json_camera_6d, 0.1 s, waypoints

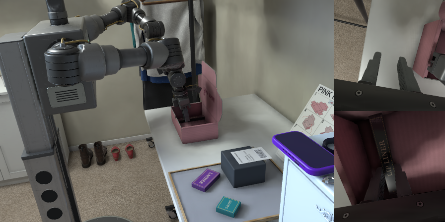R 93 33 1478, 23 87 43, 19 40 -90, 19. L 32 -136 1569, 39 85 36, 18 31 -93, 30. Base. Camera 1491, -8 -91 -41
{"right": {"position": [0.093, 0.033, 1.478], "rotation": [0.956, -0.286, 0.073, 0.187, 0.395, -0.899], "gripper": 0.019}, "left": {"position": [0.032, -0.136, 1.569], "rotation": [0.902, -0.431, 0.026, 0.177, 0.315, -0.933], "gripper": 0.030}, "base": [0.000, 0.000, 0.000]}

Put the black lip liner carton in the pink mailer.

{"right": {"position": [0.093, 0.032, 1.478], "rotation": [0.956, -0.285, 0.073, 0.186, 0.395, -0.899], "gripper": 0.030}, "left": {"position": [0.032, -0.135, 1.569], "rotation": [0.899, -0.437, 0.022, 0.175, 0.313, -0.934], "gripper": 0.030}, "base": [0.000, 0.000, 0.000]}
